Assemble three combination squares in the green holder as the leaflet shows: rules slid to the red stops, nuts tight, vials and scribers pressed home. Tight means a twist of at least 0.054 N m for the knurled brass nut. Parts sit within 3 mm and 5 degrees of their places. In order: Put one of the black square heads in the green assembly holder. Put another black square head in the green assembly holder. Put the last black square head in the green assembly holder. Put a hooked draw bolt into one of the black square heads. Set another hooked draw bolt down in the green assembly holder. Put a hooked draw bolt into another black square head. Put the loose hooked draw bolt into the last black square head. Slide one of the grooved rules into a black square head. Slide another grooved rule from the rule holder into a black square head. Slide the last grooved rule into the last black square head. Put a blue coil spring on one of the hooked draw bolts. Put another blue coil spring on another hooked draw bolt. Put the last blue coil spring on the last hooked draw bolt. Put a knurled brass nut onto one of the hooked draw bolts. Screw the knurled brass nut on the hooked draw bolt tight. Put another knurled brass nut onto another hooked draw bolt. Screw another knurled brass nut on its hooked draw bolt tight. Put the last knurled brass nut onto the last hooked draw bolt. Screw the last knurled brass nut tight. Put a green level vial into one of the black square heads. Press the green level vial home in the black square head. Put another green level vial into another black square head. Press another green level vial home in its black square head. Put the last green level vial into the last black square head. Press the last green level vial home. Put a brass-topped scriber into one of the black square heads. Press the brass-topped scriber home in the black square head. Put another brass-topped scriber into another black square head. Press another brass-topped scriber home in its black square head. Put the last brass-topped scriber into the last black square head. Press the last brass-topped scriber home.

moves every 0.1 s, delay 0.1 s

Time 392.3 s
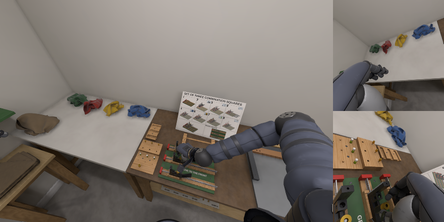C542 R522668334497600507449493586011t514529624i515565626m507544574r490540566l478539560e602576313 L392569287500600500523500403096t515512623i521394624m504394625r487393622l472396602e366556198

R500500500500500500500
Rt501505500i501494500
R501500501
R501500501500500501500t500505500i500494500
Rt500499500i500494500
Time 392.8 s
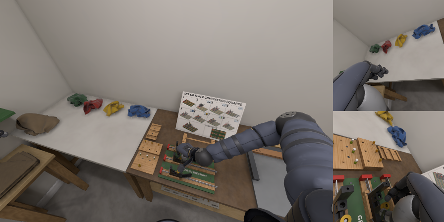C542 R522668335497600506449493585006t515531625i516561626m507544574r490540566l478539560e602576313 L392569287500600500524500403096t515512623i521394624m504394625r487393622l472396602e366556198

R500500500500509500500t500504499i500495499
R500500501500530500500t501509497i502492497m500500498r500500498l501500498
R500501501500547500500t501516495i502489495m500500497r500500497e472529508
R500500500500553500500t502516495i502488495m500500497l501501497
R500500499500546499500m500500497r500500497e466528507
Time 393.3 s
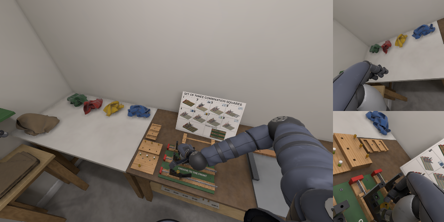C542 R522669335498600507485493599003t514532624i516557625m507544572r490540565l479539558e597583314 L392569287500600500523500403096t515512623i521394624m504394625r487393622l472396602e366556198

R500500499500526499500m500500497r500500497l501500497
Rt507512497i501491497m500500497r500500497l500500498
Rt508511497i501493497m500500497r500500497l500500498
Rt509513497i501491497m500500497r500500497l500500498
R501499500500493500500t509515495i502489496m500500497l500501498
